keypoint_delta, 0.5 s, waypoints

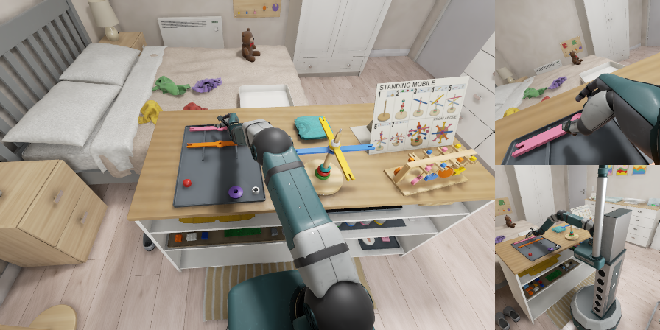R -131 681 842, -74 50 45, 51 -2 86, 33, tips 15 14 124, 15 80 125, 6 44 74. Base. Head -5 50. Camera 1520, 0 77 64, 100 0 0

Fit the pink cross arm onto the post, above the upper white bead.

R500537498497500495502500503t500500500i500500500m500500500 B500500500
